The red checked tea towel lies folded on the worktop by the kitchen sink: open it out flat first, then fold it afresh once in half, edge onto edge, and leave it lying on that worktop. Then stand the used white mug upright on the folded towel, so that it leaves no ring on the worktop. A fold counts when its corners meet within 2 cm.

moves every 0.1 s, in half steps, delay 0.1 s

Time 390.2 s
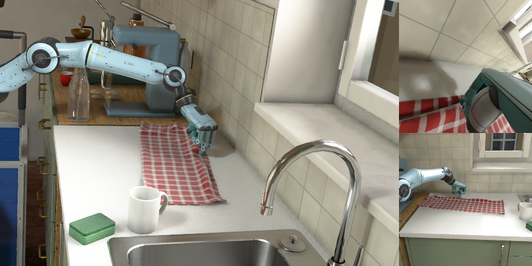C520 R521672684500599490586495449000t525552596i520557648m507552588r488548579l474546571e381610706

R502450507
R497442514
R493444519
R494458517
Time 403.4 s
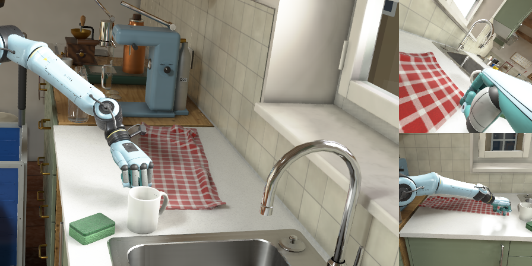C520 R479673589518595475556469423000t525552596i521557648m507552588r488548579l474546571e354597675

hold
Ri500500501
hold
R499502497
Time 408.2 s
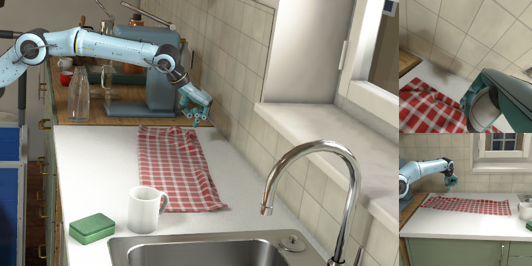C520 R514655709498600508598500519000t525552596i520557648m507552588r488548579l474546571e374603703

R514528614509480503500
R511530600508484501500
R509522582506488500500
R502516552
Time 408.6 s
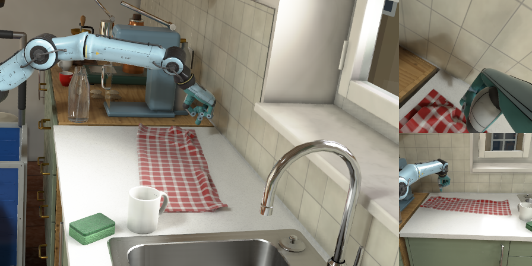C520 R517660726496599512596500529000t525552596i520557648m507552588r488548579l474546571e379607708

hold
R497502508
hold
hold
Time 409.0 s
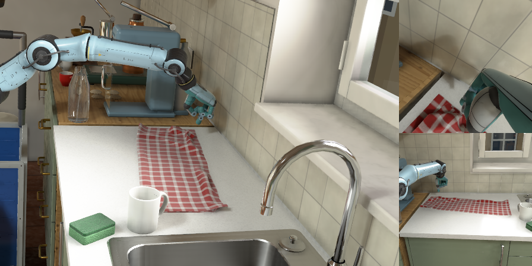C520 R517661729496599513595500530000t525552596i520557648m507552588r488548579l474546571e379608709

hold
R493518514503492497500
R490536528506486496500
R487548536506484496500
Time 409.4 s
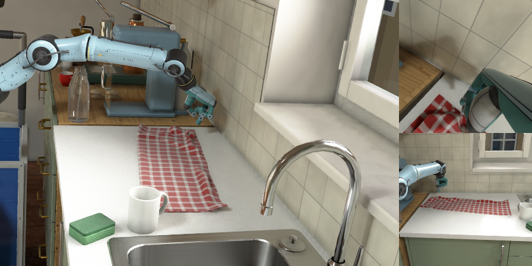C520 R517663731496599514594499533000t525552596i520557648m507552588r488548579l474546571e379608709

R487546529505486498500
R487540519
R488534509
R490526503501500498500
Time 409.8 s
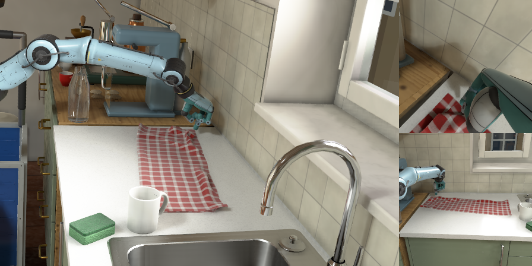C520 R515669735497599516592497539000t525552596i520557648m507552588r488548579l474546571e379607710

R494522500
R496516501
R497510501
R501506504
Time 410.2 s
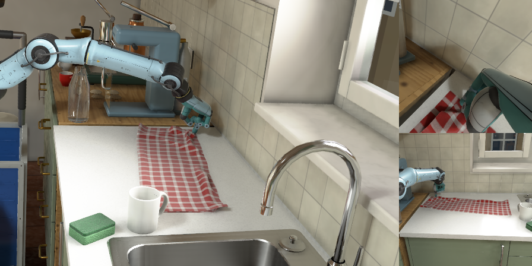C520 R515672736497599516592497538000t525552596i520557648m507552588r488548579l474546571e378607710

R505502508
R508504513
R510502514
R507502515502498501500
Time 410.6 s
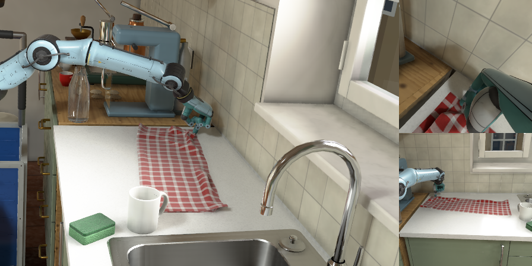C520 R516673737497599516592497538000t525552596i521556648m507552588r488548579l474546571e379608711

R507502515
R505502517504496499500i500502501
R502502518506494500500
R501502520508492501500
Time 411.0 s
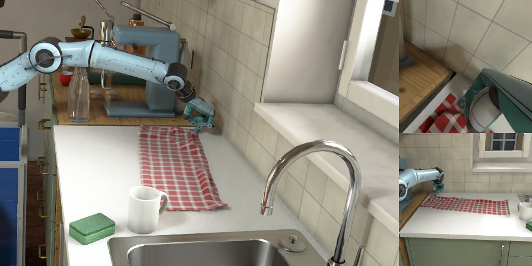C520 R517673740497599517592496539000t525552596i521556648m507552588r488548579l474546571e381610711

R500502519508492501500i499502501
R500502513506494500500
hold
hold
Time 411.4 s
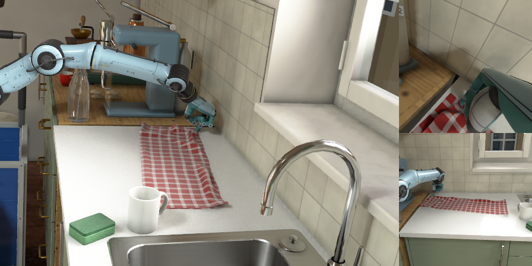C520 R518673743496598520590495543000t525552596i520557648m507552588r488548579l474546571e383612711

hold
hold
hold
hold
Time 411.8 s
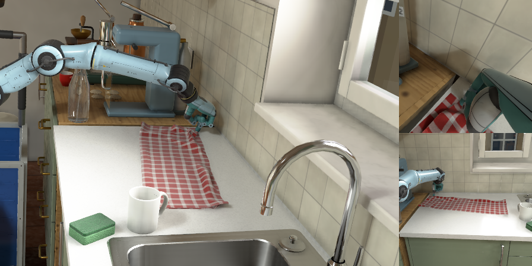C520 R518673743496598521590495543000t525552596i520557648m507552588r488548579l474546571e383612711

R496488501
R496474499i500502500
R496460488496506499500
R497454473494512500500i500499500
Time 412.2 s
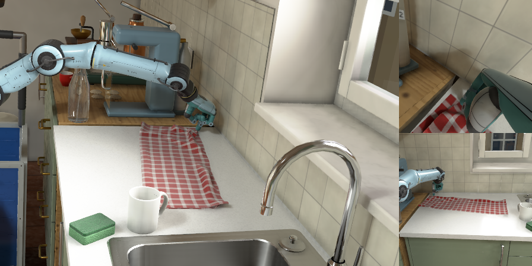C520 R518670742496598521590495543000t525552596i520558648m507552588r488548579l474546571e382611711

R499452451485522501500i500499500
R502450430480532501500
R507458411478538501500
R515468401479542499500
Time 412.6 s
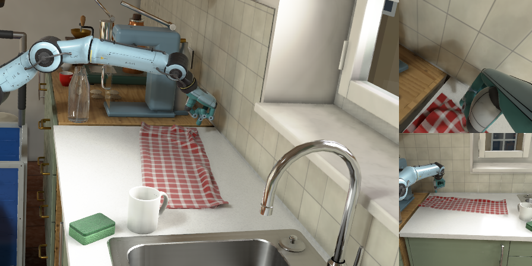C520 R518663734497599514595498532000t525552596i521555647m507552588r488548579l474546571e381609711

R524482394481544500500i500502501
R528492393482544498500
R527498403484540498500
R522502421488534498500
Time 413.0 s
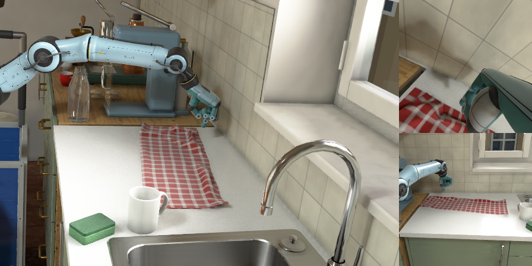C520 R523660715500600504600500506000t525552596i521556648m507552588r488548579l474546571e381609708

R515502448492522499500
hold
hold
hold
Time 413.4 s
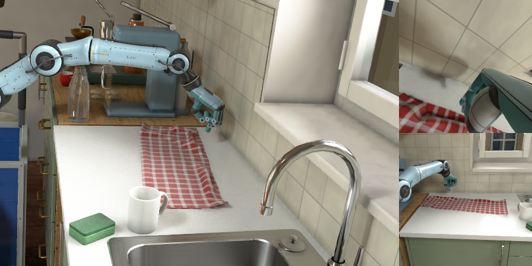C520 R525660709500600500600500496000t525552596i521556648m507552588r488548579l474546571e383611707

hold
R493506478496512499500
R489510455494522498500
R484514433492536497500
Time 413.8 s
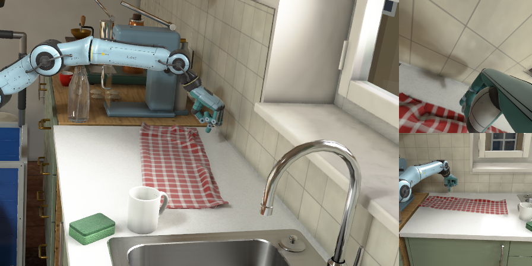C520 R525661706500600499600500491000t525552596i521556648m507552588r488548579l474546571e382610707

R482516421491540495500
R481518417491544495500
R481518419489544494500
R484522433491538497500
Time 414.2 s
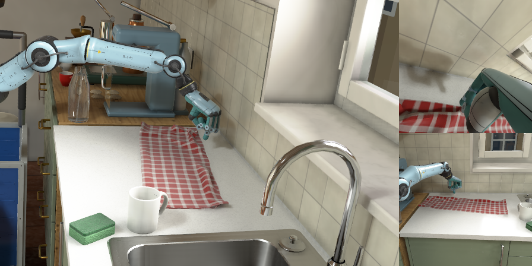C520 R522663693502600495595497468000t525552596i521556648m507552588r488548579l474546571e379608706

R486526450492530499500
R488532468494522500500
R489536479496516501500
R490534488496510501500
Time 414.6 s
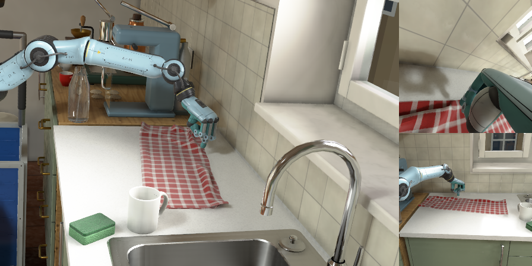C520 R521667686501600491590495456000t525552596i521556648m507552588r488548579l474546571e379608706

R492530493497506501500
R492520497
R494514498500504500500
R490510498500504500500
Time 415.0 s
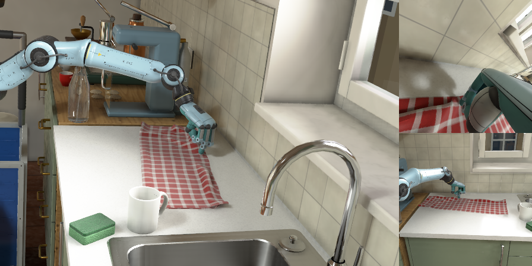C520 R520672685501599490588495452000t525552596i521556648m507552588r488548579l474546571e379608706

R488506498498506499500
R482504498498508499500
R475502497498508499500
R474500497498508499500i499501500
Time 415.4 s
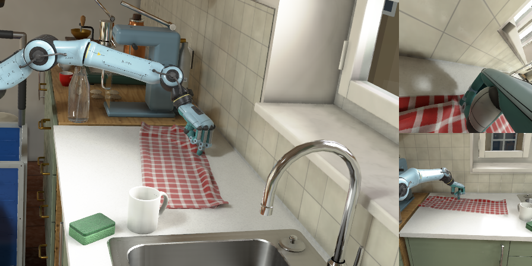C520 R518673685501599489586494449000t525552596i521556648m507552588r488548579l474546571e377607706

R472500496498508499500
R472502496497508501500i499502501
R474500497497508501500i500502501
R480500497498506499500i500502501
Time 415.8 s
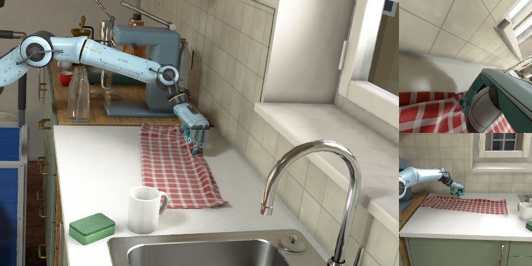C520 R514672684500599488584493446000t525552596i521556648m507552588r488548579l474546571e375605707

R488502498498504499500i500501500
hold
hold
Ri500499500
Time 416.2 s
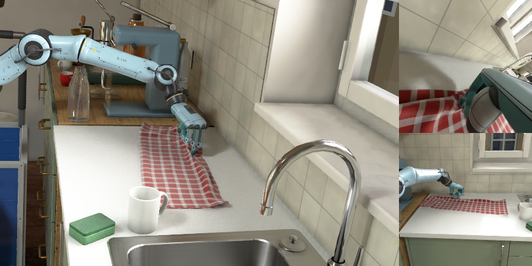C520 R512672684500599487582493444000t525552596i521558648m507552588r488548579l474546571e373603707

Ri500498500
Ri500499500
R498498499
R496486499
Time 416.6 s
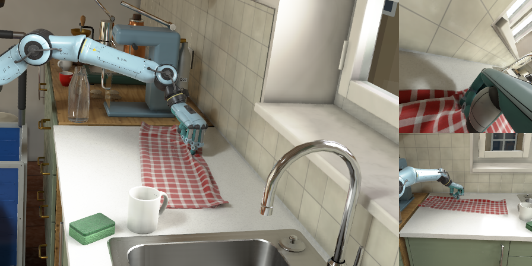C520 R512672684500599487582493444000t525552596i521557648m507552588r488548579l474546571e373603707

R497472501500502500500
R502458507498508499500
R510452514496518499500
R518456521494526500500
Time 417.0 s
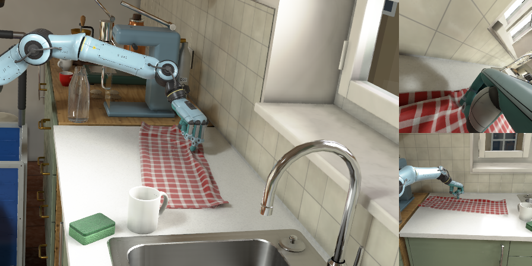C520 R513668684500599487581492442000t525552596i521557648m507552588r488548579l474546571e373603708

R521460525492530499500
R516472521494522500500
R507486511496514501500
hold
